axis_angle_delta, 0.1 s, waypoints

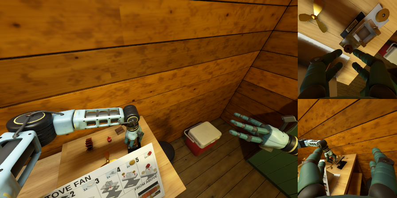R 438 -328 370, 60 80 -7, 73 -58 -37, 112, tips 19 -66 131, 19 66 131, -19 66 131, -19 -66 131. L 452 107 150, -1 1 -100, 86 -51 -1, 23, tips 19 20 131, 19 -19 131, -19 -20 131, -19 20 131. Base. Camera 139 5 713, 78 5 -62, 7 -100 0

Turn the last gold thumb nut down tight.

right position: 0.0 0.0 0.0; rotation: -0.39 -0.88 -0.25 0.1
left position: 0.0 0.0 0.1; rotation: 0.22 0.03 0.98 0.3; gripper: 1.6; thumb: 0.0 -0.4 0.0; index: 0.0 0.5 0.0; middle: 0.0 0.5 0.0; ring: 0.0 -0.5 0.0
base: 0.0 0.0 0.0
